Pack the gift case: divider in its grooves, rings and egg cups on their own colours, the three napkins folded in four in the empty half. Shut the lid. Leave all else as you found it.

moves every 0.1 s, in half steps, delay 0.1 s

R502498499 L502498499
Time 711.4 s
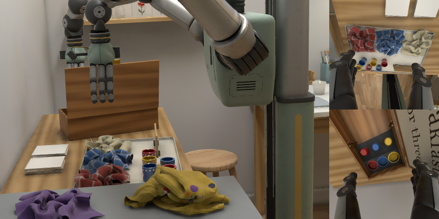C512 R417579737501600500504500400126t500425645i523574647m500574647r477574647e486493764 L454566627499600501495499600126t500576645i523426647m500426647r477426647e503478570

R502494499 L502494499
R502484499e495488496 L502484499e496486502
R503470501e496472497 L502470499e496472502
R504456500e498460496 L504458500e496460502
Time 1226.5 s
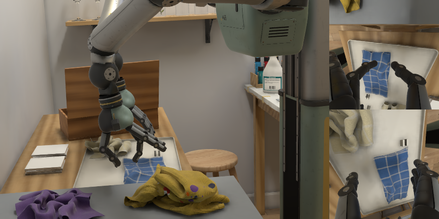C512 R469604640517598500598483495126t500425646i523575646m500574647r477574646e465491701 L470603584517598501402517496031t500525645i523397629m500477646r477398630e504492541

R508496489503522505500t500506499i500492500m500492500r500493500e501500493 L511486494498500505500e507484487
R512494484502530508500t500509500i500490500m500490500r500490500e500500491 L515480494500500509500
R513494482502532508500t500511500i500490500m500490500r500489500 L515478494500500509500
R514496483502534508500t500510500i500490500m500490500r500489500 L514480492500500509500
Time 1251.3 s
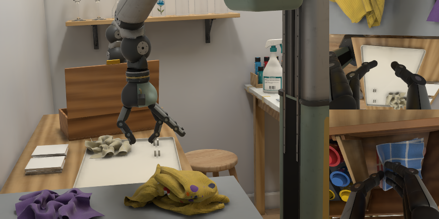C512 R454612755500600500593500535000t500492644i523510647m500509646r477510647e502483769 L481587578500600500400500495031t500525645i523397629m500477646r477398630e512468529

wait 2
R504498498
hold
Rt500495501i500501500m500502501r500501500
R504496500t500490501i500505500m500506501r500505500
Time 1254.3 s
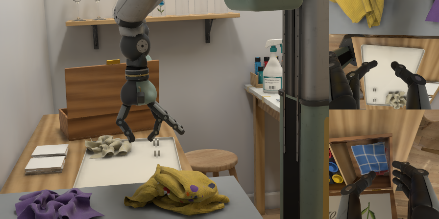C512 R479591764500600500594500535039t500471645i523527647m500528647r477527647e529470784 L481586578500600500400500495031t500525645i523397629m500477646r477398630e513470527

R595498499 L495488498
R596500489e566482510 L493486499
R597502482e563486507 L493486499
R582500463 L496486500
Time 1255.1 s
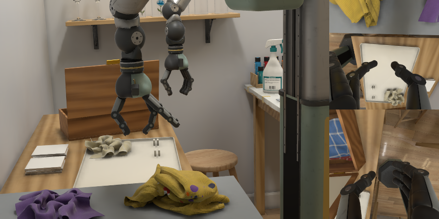C512 R511591751500600500594500534040t500471645i523528647m500528647r477528647e549464787 L477581578500600500400500495031t500525645i523397629m500477646r477398630e513467528

R512498400500514500500 L495486498
R508498400500518500500 L496486500
R507498399498520501500 L496484500
R505498400500522500500 L493484499
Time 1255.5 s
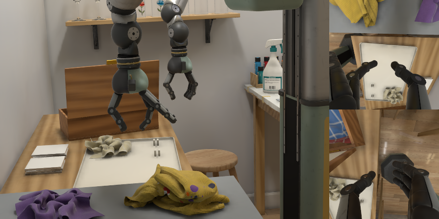C512 R514591729500600500597500524040t500471645i523528647m500528647r477528647e535469785 L476578578500600500400500495031t500525645i523397629m500477646r477398630e512465528

R503496401500524500500 L493484499
R498494408500526500500e386544443 L493486499
R492490418500528500500e392534438 L496486500
R486486428500532500500e405526437 L496486500
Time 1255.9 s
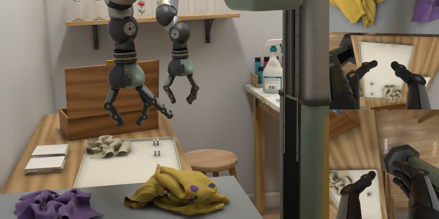C512 R513590709500600500600500506040t500471645i523528647m500528647r477528647e512479776 L474575578500600500400500495031t500525645i523397629m500477646r477398630e512464528

R484484436500536500500e420520441 L496486500
R482482441500538500500e428512439 L496484500
R480482442499538498500 L496484500
R478482442498538501500 L495486498
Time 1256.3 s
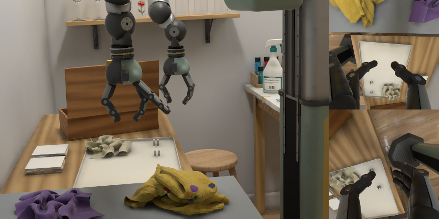C512 R509587696500600500598500480040t500471645i523528647m500528647r477528647e494484763 L472572578500600500400500495031t500525645i523397629m500477646r477398630e512462529

R480480441500538500500 L493486499
R479480443500538500500 L494486501
R477480444500540500500 L494484501
R467480447500538500500e459484445 L496484500
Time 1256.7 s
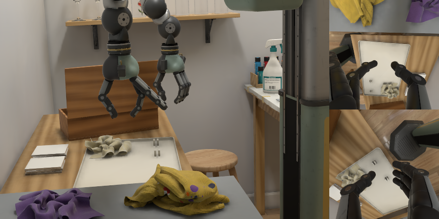C512 R504583683500600500588500453040t500471645i523528647m500528647r477528647e483485749 L470569578500600500400500495031t500525645i523397629m500477646r477398630e512460529

R456478451500538500500e459462449 L496484500
R443478458500538500500e470462461 L496486500
R434478463500536500500e481470476 L493486499
R428476464498538501500e486476478 L494486501
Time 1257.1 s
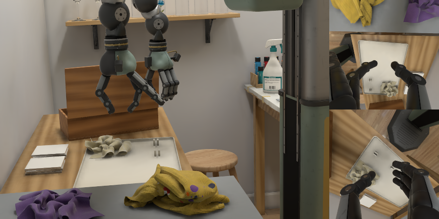C512 R493579673500600500571500430040t500471645i523528647m500528647r477528647e475479738 L469566578500600500400500495031t500525645i523397629m500477646r477398630e511459530

R428476464498538501500e483466473 L494484501
R429476465500536500500e481462465 L494484501
R429476465500536500500e485472467 L494486501
R427480469500536500500e488486470 L496488500
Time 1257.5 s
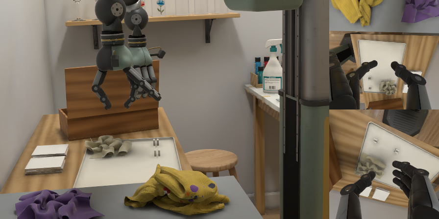C512 R477574665500600500549500413040t500471645i523528647m500528647r477528647e471472732 L467563578500600500400500495031t500525645i523397629m500477646r477398630e511457530

R423486475500534500500e490492473 L496488502
R420492482498534501500e492498477 L496488502
R418496487498532501500e494502480 L496490502
R420498491498530501500e492504472 L498492501
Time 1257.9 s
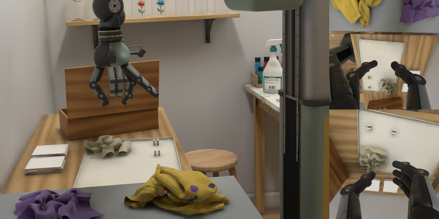C512 R459572660500600500525500403040t500471645i523528647m500528647r477528647e469470727 L465561578500600500400500495031t500525645i523397629m500477646r477398630e511456531

R426500492500528500500e492502472 L500492500
R445502495500522500500e493502474 Le499496503
R467500497501514502500 L502498499
R485494497499506503500 L501494502
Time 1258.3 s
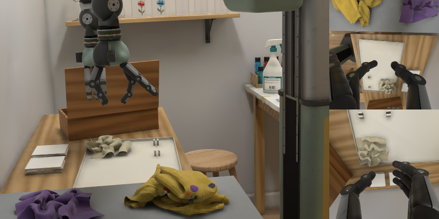C512 R445572659501600500506500400040t500471645i523528647m500528647r477528647e468471722 L465560578500600500400500495031t500525645i523397629m500477646r477398630e511455531

hold
hold
hold
hold
R503500501
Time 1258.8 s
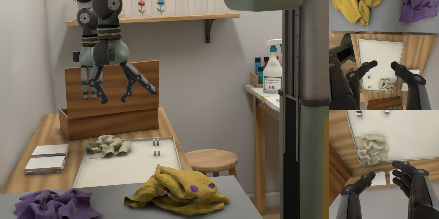C512 R444572658500600500505500400040t500471645i523528647m500528647r477528647e468470721 L465560579500600500400500495031t500525645i523397629m500477646r477398630e511454531

hold
R504500503 L502500499
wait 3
Rt500497501i500504501m500502501r500504501
Rt500486504i500517502m500513503r500517502
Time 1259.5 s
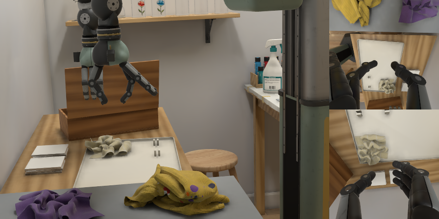C512 R444573659500600500505500400040t500470645i523528647m500528647r477528647e468470721 L465560578500600500400500495031t500525645i523397629m500477646r477398630e511454531

Rt500474504i500543500m500530503r500543500
Rt500463501i500566485m500539500r500565485
Rt500466498i500556481m500534497r500556481
Rt500476496
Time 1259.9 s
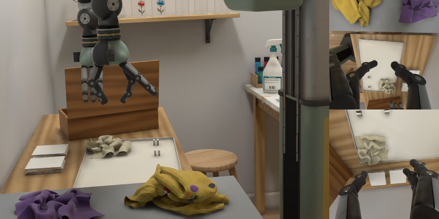C512 R444573659500600500505500400099t500444649i523579644m500560650r477578644e468470721 L465560578500600500400500495031t500525645i523397629m500477646r477398630e511454531

Rt500485495i500514490r500514490
Rt500493497i500507495r500506495
Ri500503498
Rt500502499i500501499m500497499
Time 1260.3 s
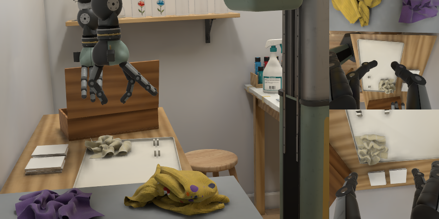C512 R444573659500600500505500400126t500426645i523603629m500574647r477601630e468470721 L465560578500600500400500495031t500525645i523397629m500477646r477398630e511454531

R500500500t500506500m500493500
R500502500t500509500m500491500
R500504500t500510500m500490500
R499504498t500510500m500490500
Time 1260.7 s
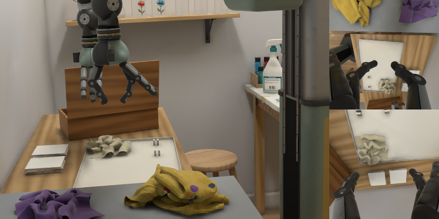C512 R443573658500600500505500400115t500432645i523602629m500565647r477602629e468471721 L465560578500600500400500495031t500525645i523397629m500477646r477398630e511454531

R498506496t500508499m500490499
R496508497t500507499m500490499
R496508497t500506500m500490500
R496508497t500506500m500489500
